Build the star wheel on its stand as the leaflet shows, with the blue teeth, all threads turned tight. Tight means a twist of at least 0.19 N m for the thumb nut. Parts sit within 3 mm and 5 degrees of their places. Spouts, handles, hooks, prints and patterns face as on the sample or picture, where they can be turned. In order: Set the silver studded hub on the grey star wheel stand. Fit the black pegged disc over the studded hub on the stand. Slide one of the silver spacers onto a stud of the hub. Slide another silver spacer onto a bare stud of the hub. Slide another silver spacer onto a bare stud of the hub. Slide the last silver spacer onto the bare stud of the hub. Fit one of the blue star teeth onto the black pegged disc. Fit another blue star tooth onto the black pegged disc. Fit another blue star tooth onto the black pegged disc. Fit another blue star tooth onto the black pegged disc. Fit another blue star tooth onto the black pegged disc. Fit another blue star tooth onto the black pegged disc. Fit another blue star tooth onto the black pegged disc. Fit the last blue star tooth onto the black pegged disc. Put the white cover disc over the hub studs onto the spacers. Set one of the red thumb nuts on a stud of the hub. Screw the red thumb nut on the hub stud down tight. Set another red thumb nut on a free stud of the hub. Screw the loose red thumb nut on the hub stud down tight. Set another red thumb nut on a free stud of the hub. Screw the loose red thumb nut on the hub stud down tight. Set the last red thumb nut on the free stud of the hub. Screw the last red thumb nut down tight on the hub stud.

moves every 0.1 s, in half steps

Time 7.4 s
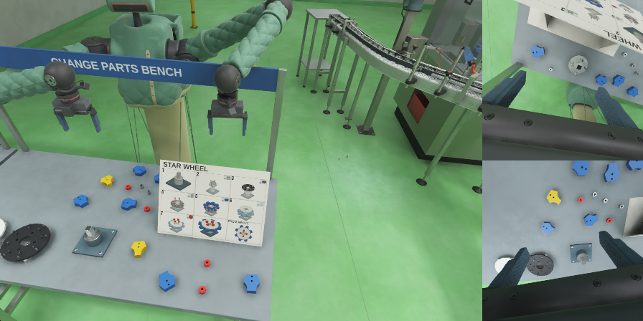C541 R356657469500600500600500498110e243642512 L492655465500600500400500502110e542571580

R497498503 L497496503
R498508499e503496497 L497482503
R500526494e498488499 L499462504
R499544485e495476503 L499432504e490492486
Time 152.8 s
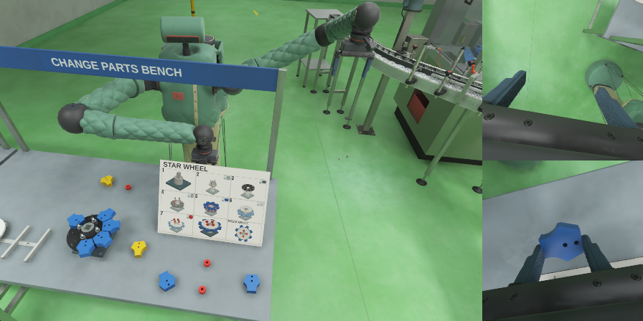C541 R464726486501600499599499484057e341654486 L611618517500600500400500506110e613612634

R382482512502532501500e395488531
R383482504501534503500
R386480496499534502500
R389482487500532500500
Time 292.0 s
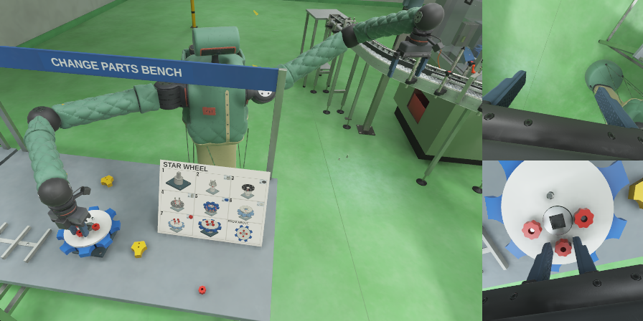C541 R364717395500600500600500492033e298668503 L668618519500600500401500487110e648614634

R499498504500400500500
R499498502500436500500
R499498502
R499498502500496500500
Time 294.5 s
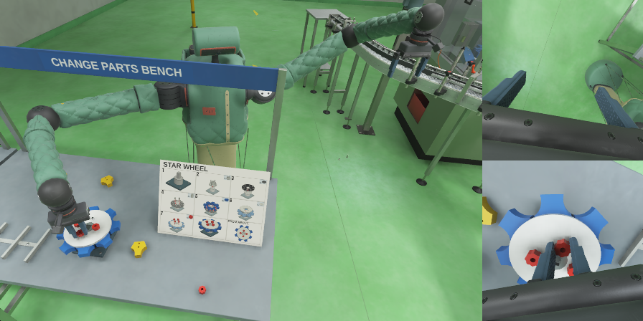C541 R365717395500600499405500468023e298667503 L668618519500600500401500486110e648614634

R498496508502606501500
R498496508502610501500e504498493
R499496508502606501500e504496493
R499496508502608501500e504496493
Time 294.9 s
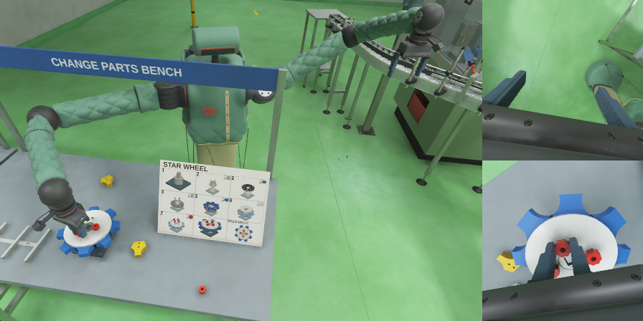C541 R364717395500600499411500545023e297667503 L668618519500600500401500486110e648614634

R499496508502606501500e504496493
R500496506502608501500
R500496506503608499500
R500496506501610498500
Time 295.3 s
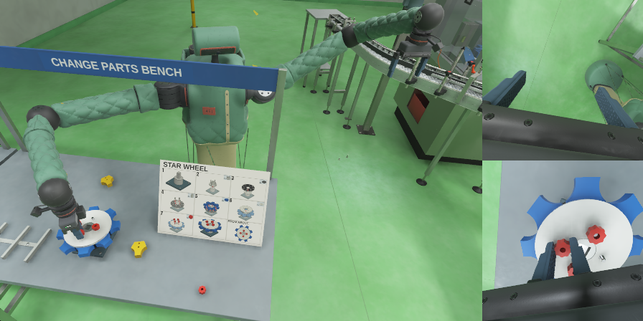C541 R364717395500600499459500591023e298667503 L668618519500600500401500487110e648614634

R500496506500610500500
R500496506502608501500e504498493
R501496504501598498500
R501496504501562498500
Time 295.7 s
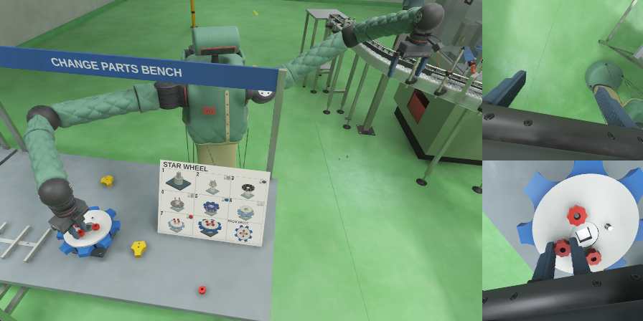C541 R364717395500600500544501590023e297667503 L668618519500600500401500487110e648613634

R501496504500524500500
hold
hold
R501498504501488498510
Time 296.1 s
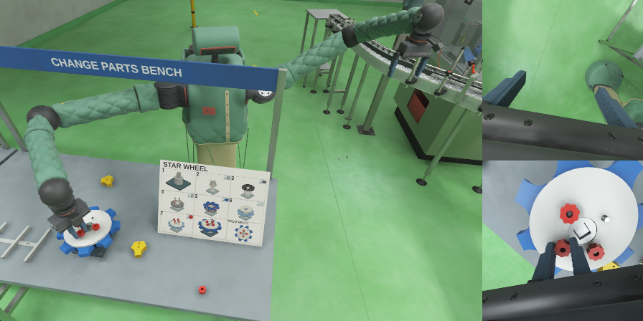C541 R364717395500600500554501584023e298667503 L668618519500600500401500487110e648613634

R501498504501470498500
R499498504500436500500
R499498502500404500500e504498493
R500498500500388500500
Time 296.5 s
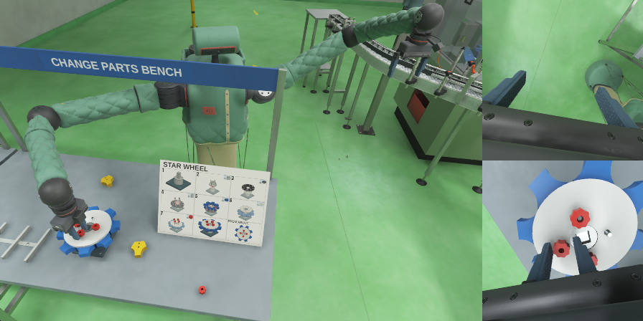C541 R364718396500600500513500599033e297667503 L668618520500600500401500486110e648613634

R500498500500386500500
R497500501500384500500e504502493
R497498501500388500500
R499496502500386500500
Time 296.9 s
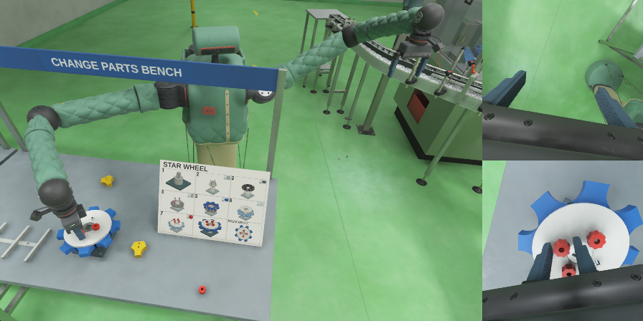C541 R364718395500600500435500576033e298667503 L668618519500600500401500487110e648613634

R499496502500388500500e504500493
R499498502500384500500
R499498502500384500500
R499498502500386500500e504496495
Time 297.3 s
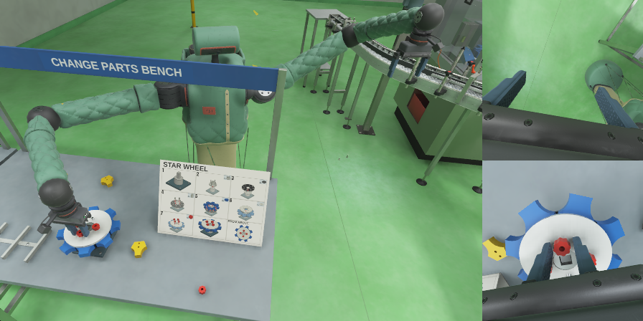C541 R364718395500600500400500502033e298668503 L668618519500600500401500486110e648613634

R497498501500388500500
R499496502500384500500
R499498504501384498500
R499498504501384498500
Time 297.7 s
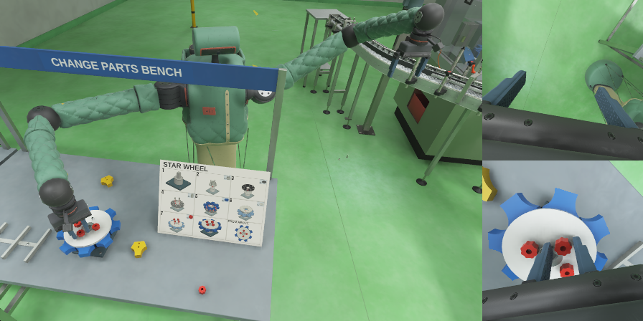C541 R365718396500600500432500427033e298668503 L668618519500600500401500487110e648613634

R497498501500388500500e504498493
R499498502500386500500
R499496502500386500500
R499498502500386500500
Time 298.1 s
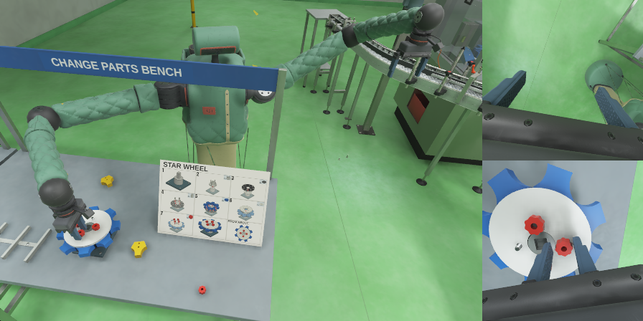C541 R364718396500600500508500400033e298668503 L668618519500600500401500486110e648613634

R497498501500386500500e504496495
R497498501500386500500
R499496502501388498500
R499498502500386500500
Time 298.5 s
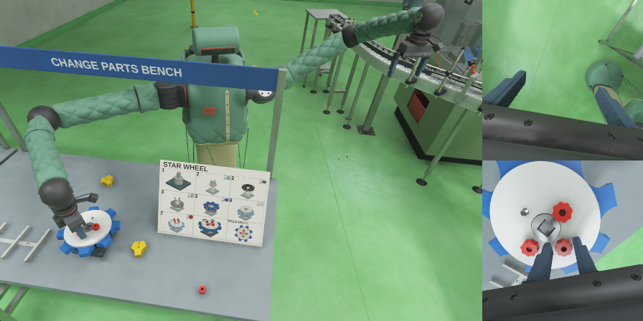C541 R364718395500600500579500439033e298668503 L668618519500600500401500487110e648614634

R497498501500386500500
R499498502500384500500e504500493
R499498502500392500500
R499498502500430500500
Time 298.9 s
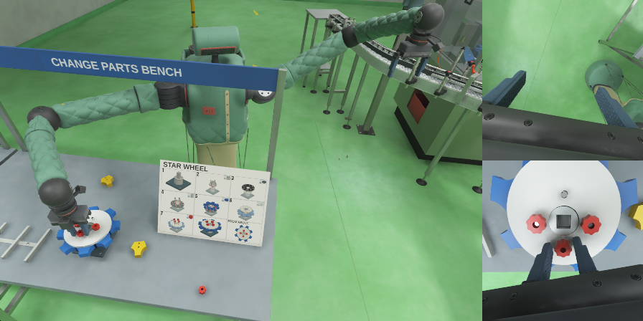C541 R364717395500600500599500517033e298668503 L668618519500600500401500486110e648613634

hold
hold
hold
R499496502500512500467
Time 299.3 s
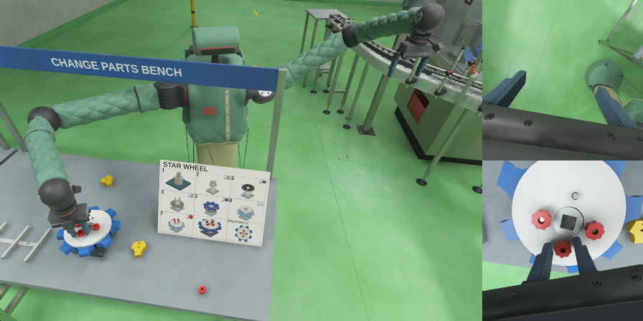C541 R364718395500600500596500527033e298668503 L668618519500600500401500486110e648613634

R499496502500528500500
R497498501500562500500e504498493
R497498501500594500500
R497498501500610500500
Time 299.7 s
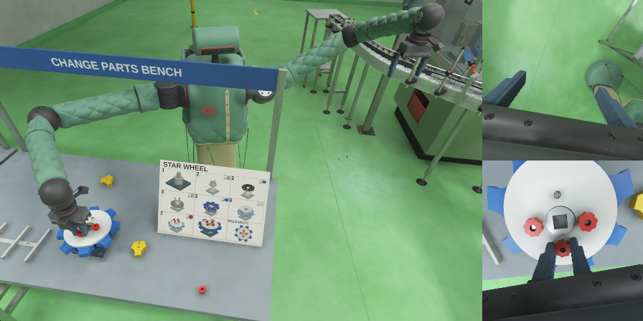C541 R365717395500600500599500485023e298668503 L668618520500600500401500486110e648613634

R497498501500614500500e504496495
R497498503500614500500
R497498503500614500500
R497498503500614500500
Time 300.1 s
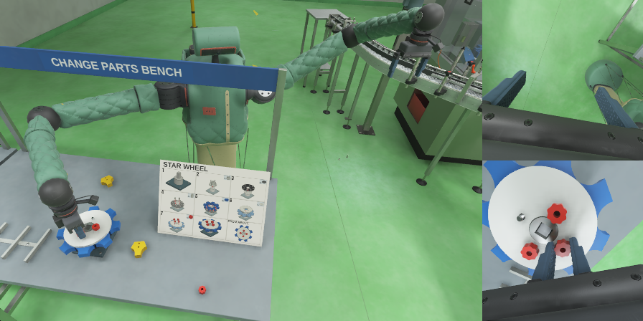C541 R365718395500600500555500417023e298668503 L669618519500600500401500486110e648614634

R497498503500614500500e504498493
R497498503500616500500
R496498505500614500500
R496498505500616500500e504500493
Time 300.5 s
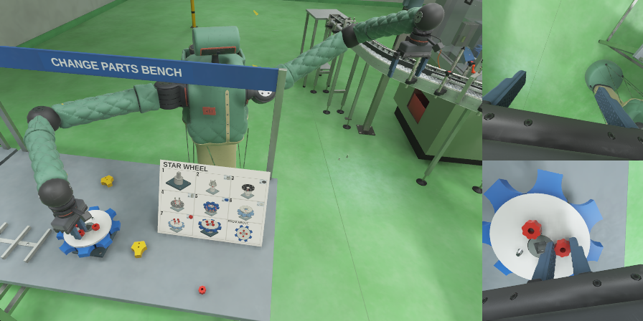C541 R365718395500600500475500403023e298668503 L668618519500600500401500486110e648614634

R496498505502614501500
R496498505502616501500
R498498508500614500500e504500493
R498498508500614500500e504496493
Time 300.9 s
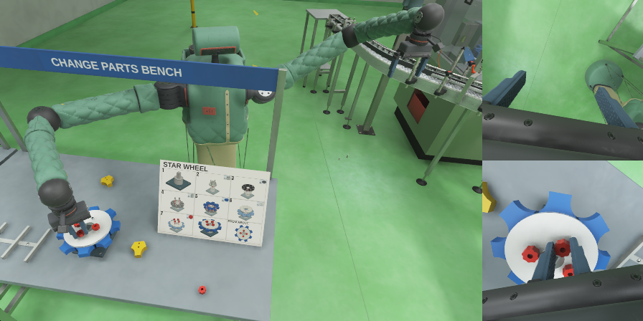C541 R365718395500600499412500453023e298668503 L668618519500600500401500486110e648614634

R498498508502616501500e504498493
R498498508502612501500e504500493
R498498508503614499500e504498493
R499498508503614499500
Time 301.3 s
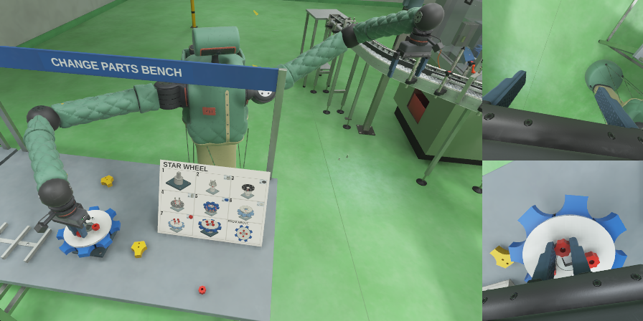C541 R364718395500600499406500535023e298667503 L668618519500600500401500487110e648614634

R499498508501614498500
R500498506501614498500
R500498506501614498500e504500493
R500498506500612500500
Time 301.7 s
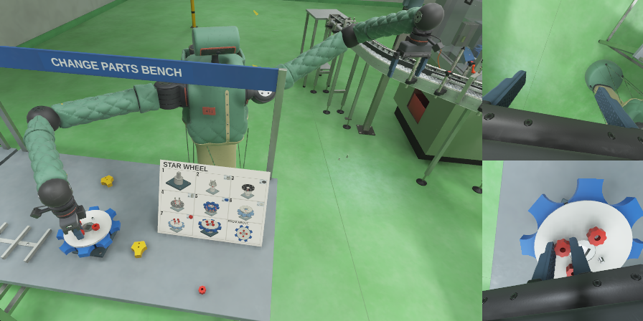C541 R364718395500600500454500589023e298667503 L668618519500600500401500487110e648614634

R500496506500614500500
R500496506500616500500e504500493
R501496504500604500500
R501496504500568500500
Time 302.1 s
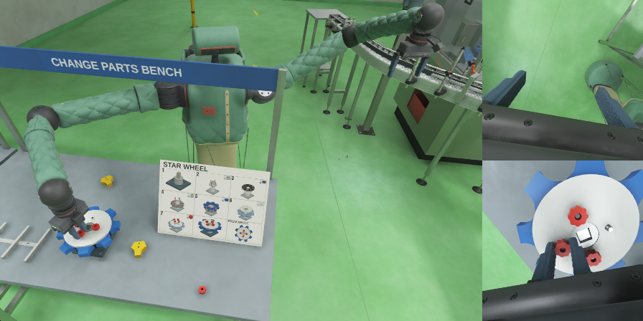C541 R364718395500600500542500591023e298667503 L668618519500600500401500487110e648614634

R501496504500526500500
hold
hold
R499498502500500500500
hold
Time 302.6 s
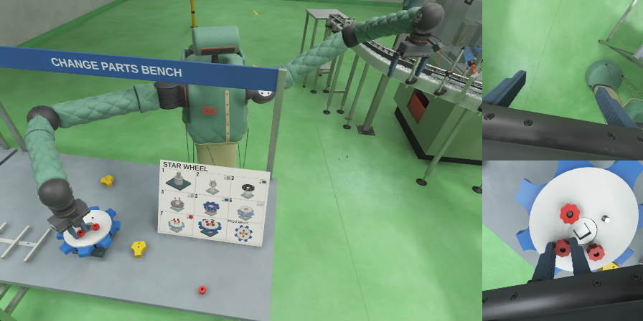C541 R364718395500600500553500585023e298667503 L668618519500600500401500486110e648613634

hold
hold
R501498503500492500510
R501498504500480500500
R501498504500448500500
